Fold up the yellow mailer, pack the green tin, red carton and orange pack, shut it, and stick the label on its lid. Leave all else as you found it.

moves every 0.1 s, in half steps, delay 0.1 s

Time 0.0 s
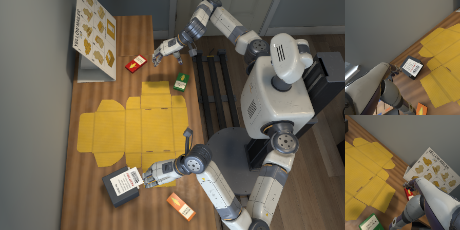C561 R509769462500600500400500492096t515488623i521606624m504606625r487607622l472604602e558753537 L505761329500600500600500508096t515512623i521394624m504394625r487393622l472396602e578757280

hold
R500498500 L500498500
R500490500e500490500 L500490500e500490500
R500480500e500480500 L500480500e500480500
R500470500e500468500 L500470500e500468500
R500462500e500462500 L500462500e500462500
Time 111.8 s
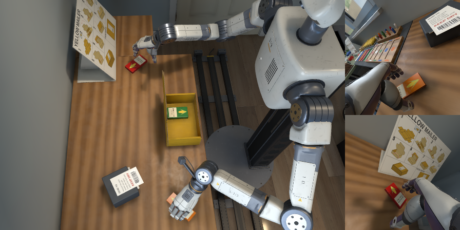C561 R479787485500600500409500542091t515494624i521600626m504600626r488600621l472600605e577763509 L524804313500600500567500574078t515499625i521406626m503407625r488406621l472405607e613743291

R447558524503538499500
R454582522503534499500
R466576514502524501500
R483544504
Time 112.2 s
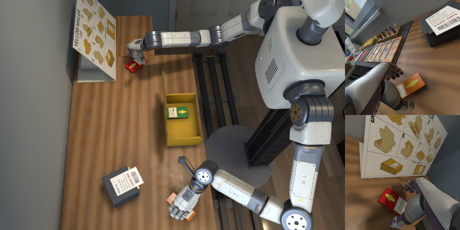C561 R469800491500600500424500565091t515494624i521600626m504600626r488600621l472600605e568763499 L524804313500600500567500574078t515499625i521406626m503407625r488406621l472405607e613743291

R495512496500502500500
R500500496500500500500
hold
R499504497t500505500i500496500m500496500r500495500l500496502
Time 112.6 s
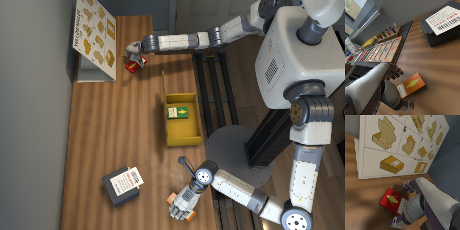C561 R467803491500600500426500567091t515494624i521600626m504600626r488600621l472600605e566763496 L524804313500600500567500574078t515499625i521406626m503407625r488406621l472405607e613743291

R499524497
R498540495t500505500m500496500r500495500l500496502
R498534495t500505500i500498500m500496500r500494500l500496502
R499516497t500505500i500497500m500496500l500496502
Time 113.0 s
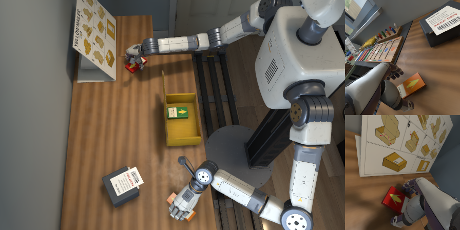C561 R467808491500600500426500567081t515500624i521596626m504596626r488594621l472595607e567764495 L524804313500600500567500574078t515499625i521406626m503407625r488406621l472405607e613743291

Rt500505500m500495500r500495500l500496502
R500502500t500505500i500498500m500495500r500495500l501496501
Rt500505500i500498500m500495500r500495500l500495501
Rt500504500i500498500m500495500r500495500l500494500
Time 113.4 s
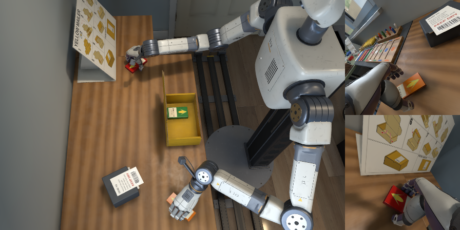C561 R467809491500600500426500567071t515506624i521593626m504590626r488588621l473590609e567764495 L524804313500600500567500574078t515499625i521406626m503407625r488406621l472405607e613743291

Rt500504500i500498500m500495500r500495500l500494500
Rt500504500i500498500m500495500r500495500l500495500
Rt500504500i500498500m500495500r500495500l500495500
Rt500504500i500498500m500495500r500495500l500495500
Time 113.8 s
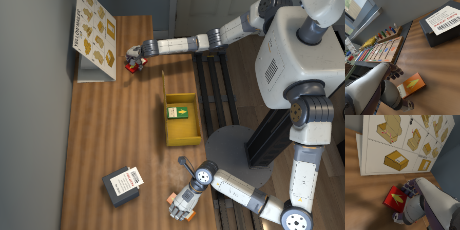C561 R467809490500600500426500567062t515510624i521590626m504584626r488582621l472582609e567764495 L524804313500600500567500574078t515499625i521406626m503407625r488406621l472405607e613743291

Rt500504500i500498500m500495500r500495500l500495500
Rt500499500i500498500m500495500r500501500l500495500
Ri500498500m500499500r500501500l500495500
Ri500498500l500495500
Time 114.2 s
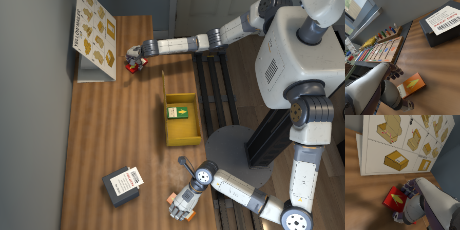C561 R467809490500600500426500567058t516511625i521588626m504579626r488579622l472576609e567764495 L524804313500600500567500574078t515499625i521406626m503407625r488406621l472405607e613743291

Ri500497500l500495500
Rl500495500
Ri500497500l500495500
Ri500497500l500495500
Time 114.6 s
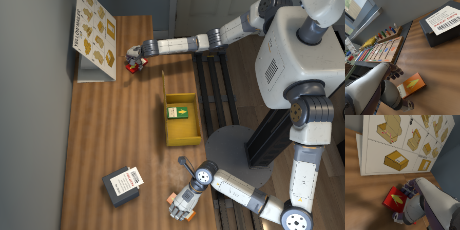C561 R467809490500600500426500567058t516510624i521585626m504580626r488580622l472570609e567764495 L524804313500600500567500574078t515499625i521406626m503407625r488406621l472405607e613743291

R500496500l500495500 L500504500t500497500i500504500m501506501r500506500l501503501
R500474500i500497500l500495500 L500520500
R503444499i500496500l500495500 L500536500501498498500t500497500i500504500r500506500l500502501
R521408491500490500500l500495500e505494530 L500530500t500497500i500504500m500505500r500506500l500509501
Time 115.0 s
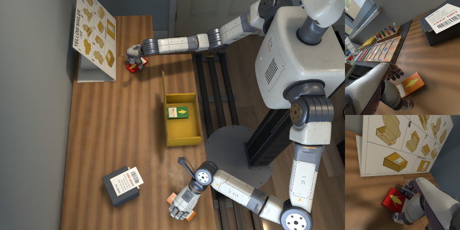C561 R467806490500600500426500567056t516510624i521582626m504580626r488580622l472563609e567764495 L524806313500600500567500574071t515497625i521410626m504412626r488412621l473407608e613744291

R545390486500478500500i501495500l500495500 L498514499t500497500i500504500m500505500r500506500l500508501
R571410479500464500500i501494500l500495500 Lt500497500i500504500m500505500r500505500l500507501
R595446474501456498500i500494500l501495500 Lt500497500i500504500m500505500r500505500l500505500
R622474470501446498500i500493500l501495500 Lt500496500i500504500m500505500r500505500l500505500
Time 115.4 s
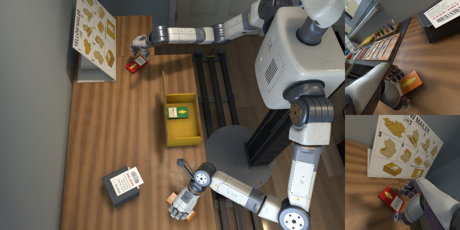C561 R477787487499600500415499552052t515510624i521575626m504579626r488580622l472557609e571763503 L524809313501600500566499575063t515494625i521414626m504417626r488418621l472416609e613746293

R645488468499440497500i500493500e621492586 Li500505500m500506500r500505500l500504500
R659494465499434497500i500493500l500498500 Lt500496500i500505500m500506500r500505500l500505500
R665496461499430497500i500493500 Lt500496500i500505500m500506500r499504500l500505500
R654498455498426499500i500493500 Lt500496500i500505500m500506500r499504500
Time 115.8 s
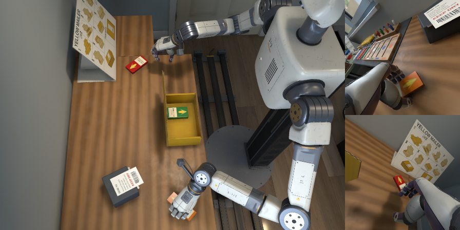C561 R507784480499600501401499511048t515511624i521567626m504579626r488580622l473553609e594762519 L524809313501600501566499575053t515490625i521420626m504424626r488424621l473422609e613746293

R633498448498426499500i500493500 Lt500495500i500505500m500506500r500504500l500505500
R594500439499428497500i500493500 Lt500495500i500505500m500506500r500504500l500505500
R558502426499428497500i500493500 Lt499500500i500506500m500501500r500504500l500505500
R524502404499424497500i500492499 Li500506500r500504500l500505500
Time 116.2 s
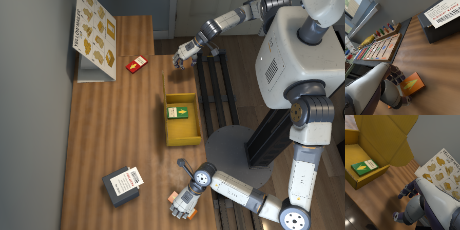C561 R531783468499600501408500461044t515511624i521559626m504579626r488580622l472553609e613750534 L524809313501600500566499575044t516487625i521426626m504429626r487429621l472429609e613746293

R501502380499420497500t500504500i500495499m500499500l500503500 Li500506500m500500499r500504500l500505500
R489502355498416499500t500510499i500496498m500497499r500499500l500510500 Li500506500r500504500l500505500
R484500338498412499500t500508500i500497500m500495500r500495500l500503500e362558403 Lt501492499i500502499m500503499r500499500l500502500
R483500329498412499500t499508500m500495500l500497500e358554378 Lt501485498i500503499m500504499r500501500
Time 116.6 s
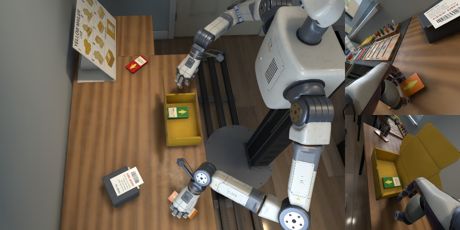C561 R532784443500600501444500417033t516516624i521551625m504578625r488580622l472559609e594752531 L524809313501600500566499575043t515489625i521432626m504430625r487433621l472435609e613746293

R480500330498418499500t499506500m500495500r500495500l500495500e363536365 Lt501480497i500505498m500505499
R481500350500430500500t500506500m500495500r500495500l500496500e384514371 Lt501483498i500507498
R483498372500442500500t500506500m500495500r500495500e407500383 Li500508498
R490500412498460499500t500505500m500495500r500495500 Lt500485498m500505498r501503499
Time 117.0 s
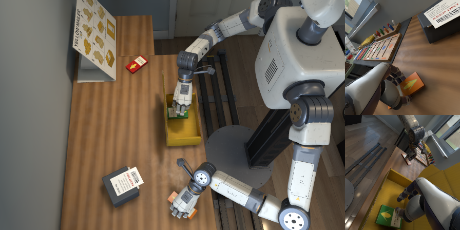C561 R528784410500600501496501400022t515524624i521550626m504571625r488573622l472554609e567760505 L524809313501600500566499575040t516485624i521430625m504430625r487431622l472434609e613746293

R496510447497476501500t500505500m500495500r500495500
R496546477t500505500m500495500r500495500
R499582493498496499500t500505500m500495500r500495500
R500600500t500505500m500495500r500495500
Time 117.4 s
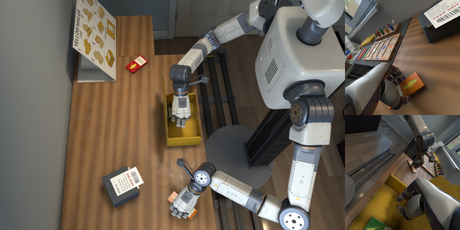C561 R527790400500600500512500401013t515530624i521550626m504565625r488567622l472553609e559760493 L524809313501600500566499575040t516486624i521430625m504431625r488432621l472434609e613746293

R500594500t500505500m500495500r500495500
R500572500t500505500m500495500r500495500
R500542500t500505500m500495500r500495500
R499518502t500505500m500495500r500495500
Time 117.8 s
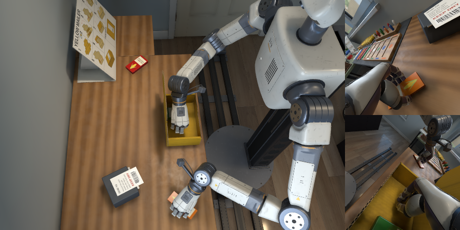C561 R527807400500600500512500401004t515536624i521550625m504559626r488560622l472553609e565764492 L524809313501600500566499575040t516486624i521430625m504431625r488432621l472434609e613746293

Rt500505500m500494500r500495500
R500502500t500505500m500494500r500495500
Rt500503499i500498499m500499499r500494500
Rt501509497i499495498m500498499
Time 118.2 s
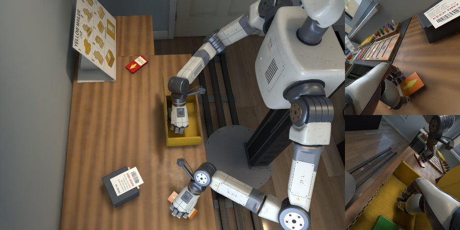C561 R527809400500600500512500401000t515540625i521551626m504552626r488554622l472553609e565764492 L524809313501600500566499575040t516486624i521430625m504431625r488432621l472434609e613746293

Rt500504498i499499499m500503500r500501501l499503501 L500486500
Rt500488501i501516502m499515502r499514502l497514503 L500462500e495482485
R500478500t500469502i501531502m500528502r499533501l499531501 L501430509t498485498m500505499r500502500e493474480
R499442502t500463500i500537499m500529500r500534499l500529499 L501400529500502500500e485474483
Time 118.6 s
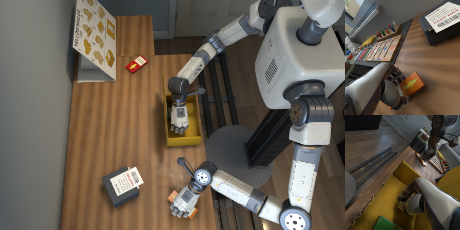C561 R527809400500600500512500401008t515536625i521558627m504561626r487560623l470562612e565764492 L524804313501600500566499575040t516486624i521430625m504430625r488432621l472434609e612744291

R503406503t500473499r501524498l501520497 L504398553500506500500
R505384509i499512498m500514499r501511498l502511497 L510424577500508500500
R508398523498504499500m500508499l502507498 L512454598500510500500
R508442544498512495500 L515476612498512499500
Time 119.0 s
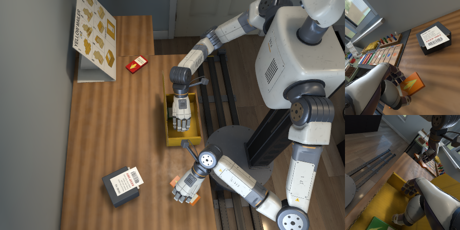C561 R528788401500600499512499401070t515504624i521590625m504588626r487590622l471589609e561761494 L525786326500600500569500572040t514485624i521430625m504430626r488432622l472434609e609742291

R509480573492524488500r500501500l501502499 L518488626499512497500e451556558
R508494603485538483500 L518494637501514498500t501485498m500506498e443560572
R508496629480550479500 L512494641500516500500e441558582
R511496645476558475500e628474627 L506496640500520500500e440552590
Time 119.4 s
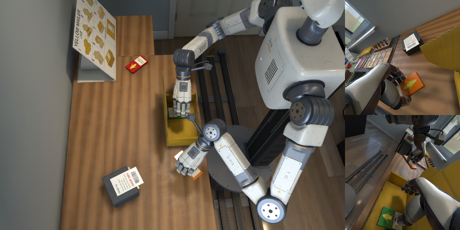C561 R530783418508599491490492401072t515503624i521590626m504591625r487591622l473590609e568759508 L529784352501600500576499565040t514485624i521430625m504430626r488432622l472434609e599754302

R509498653473566472500e644454625 L496498643501528498500e435538590
R509500653471572471500e645432615 L489500651501540498500e434526590
R508502646472576469500e636410600 L482500657501554498500e432516587
R508502630472576469500 L481500659500562500500e435506580
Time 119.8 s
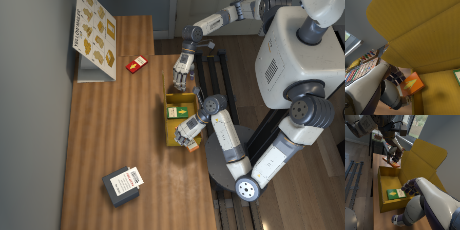C561 R532782448516592465443480420072t515503624i521590626m504591625r487591622l473589609e597750533 L527783383501600500589499545040t515485624i521430625m504430626r488432622l472434609e585762321

R506504604472572469500 L482500641502560501500e443498567
R505504569473568472500 L485500611503550499500e458494550
R482504534476564475500 L491516570503534499500e480496529
R445504502477560476500 L495540533503518499500
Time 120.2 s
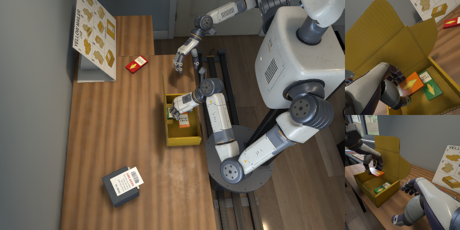C561 R533782466510579440408484463072t515503624i521590626m504591625r487591622l473589609e619737543 L524783410501600499600499508040t515485624i521430625m504430626r488432622l472434609e573763336

R403504474479556477500e463584446 L498566506
R366504452479554477500e430622407 L497584497
R376502450483544482500 L499580497
R430500470490524492500 L501556498
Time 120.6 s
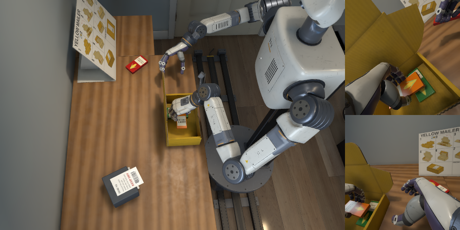C561 R511782460496568427400498503072t515503624i521590626m504591625r487591622l473589609e615752532 L524797412502600499600498503040t515485624i521430625m504430626r488432622l472434609e576764336

L502532501
hold
R502500501 L502502501
hold
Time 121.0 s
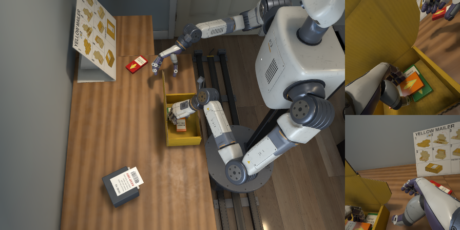C561 R506782458493567426400500509072t515503624i521590626m504591625r487591622l473589609e609759525 L524803413502600500600498503040t515485624i521430625m504430626r488432622l472434609e579765336

hold
hold
hold
R502500501
